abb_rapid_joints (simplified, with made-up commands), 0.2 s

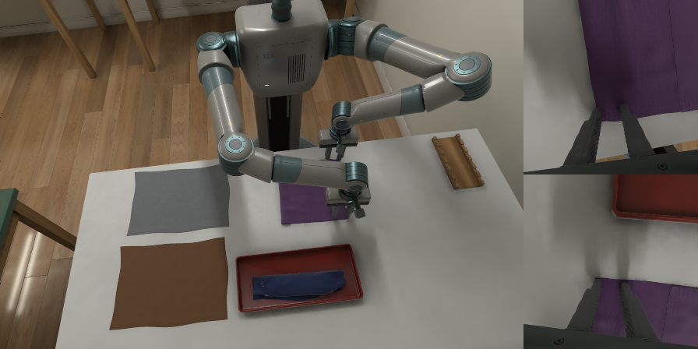R joints 88 -2 -95 76 -90 85 -98, 604 129 874, 0 0 -100, -8 -100 0, 32. L joints 111 32 -124 142 82 -62 102, 383 150 874, 0 0 -100, -8 -100 0, 32. Torso joints 664. Base. Camera 1036 -133 1934, -51 1 -86, 11 99 -6
T_ROB_R: MoveAbsJ [88.4,-1.8,-94.9,75.8,-90.4,84.7,-97.6], v10, fine, tool0;
T_ROB_R: g_MoveTo 31.8;
T_ROB_L: MoveAbsJ [110.6,31.6,-124.5,141.7,82.4,-62.2,102.0], v10, fine, tool0;
T_ROB_L: g_MoveTo 31.6;
Set_torso [664.3];
Set_base [0.0,0.0,0.0];

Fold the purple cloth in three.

T_ROB_R: MoveAbsJ [88.3,-2.0,-95.1,75.5,-90.5,84.6,-97.8], v10, fine, tool0;
T_ROB_R: g_MoveTo 27.8;
T_ROB_L: MoveAbsJ [110.3,31.8,-124.6,141.5,82.2,-62.0,101.7], v10, fine, tool0;
T_ROB_L: g_MoveTo 29.6;
Set_base [0.0,-0.1,0.0];
